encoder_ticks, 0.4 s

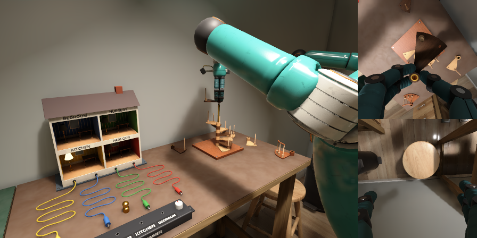R joints 92 95 -56 90 101 -97 -70, 498 -453 957, 0 0 -100, 0 100 0, 126, tips 0 -75 146, 12 74 147, -12 74 147. L joints 140 40 -97 67 -59 91 10, 564 34 1023, -3 1 -100, 72 -69 -3, 7, tips 0 11 145, 12 -11 146, -12 -15 146. Torso joints 391. Base. Camera -67 642 1183, 81 -51 -29, -54 -84 -2
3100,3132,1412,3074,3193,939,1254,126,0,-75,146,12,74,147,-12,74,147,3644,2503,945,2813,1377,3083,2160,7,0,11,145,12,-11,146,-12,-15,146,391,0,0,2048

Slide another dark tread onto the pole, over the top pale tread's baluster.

3100,3132,1412,3074,3193,939,1253,126,0,-75,146,12,74,147,-12,74,147,3625,2505,940,2838,1365,3056,2171,0,0,1,141,12,-6,145,-12,-5,142,391,0,0,2048
